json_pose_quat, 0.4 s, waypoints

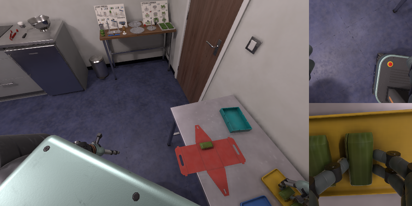R 410 -605 827, 0 0 -100, 70 72 0, 30, tips 0 -24 145, 12 23 146, -12 23 147. L 225 376 900, 37 6 -93, 8 -100 -3, 126, tips 0 75 146, 12 -74 147, -12 -74 146. Base. Camera 121 28 1624, 56 23 -79, 38 -92 0
{"right": {"position": [0.410, -0.605, 0.827], "rotation": [0.002, -0.377, -0.926, -0.001], "gripper": 0.030, "thumb": [0.000, -0.024, 0.145], "index": [0.012, 0.023, 0.146], "middle": [-0.012, 0.023, 0.147]}, "left": {"position": [0.225, 0.376, 0.900], "rotation": [0.025, -0.981, -0.038, -0.190], "gripper": 0.126, "thumb": [0.000, 0.075, 0.146], "index": [0.012, -0.074, 0.147], "middle": [-0.012, -0.074, 0.146]}, "base": [0.000, 0.000, 0.000]}

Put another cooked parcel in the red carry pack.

{"right": {"position": [0.412, -0.600, 0.849], "rotation": [-0.004, -0.381, -0.925, 0.000], "gripper": 0.015, "thumb": [0.000, -0.016, 0.143], "index": [0.012, 0.017, 0.145], "middle": [-0.012, 0.017, 0.145]}, "left": {"middle": [-0.012, -0.074, 0.147]}}
